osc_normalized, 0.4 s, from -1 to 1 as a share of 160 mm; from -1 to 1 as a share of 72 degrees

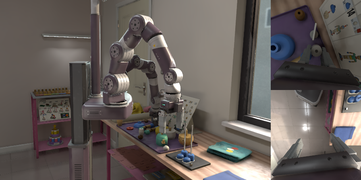R 303 -394 288, 0 0 -100, 81 58 0, 94. L 363 530 47, 5 40 -91, 99 -13 0, 35. Base. Camera 92 -1397 606, 5 99 -15, 100 -5 1

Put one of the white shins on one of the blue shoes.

[0.001, 0.002, 0.000, 0.000, 0.000, 0.000, -1.00, 0.012, -0.051, 0.316, 0.000, 0.000, -0.011, 1.00, 0.000, 0.000, 0.000]
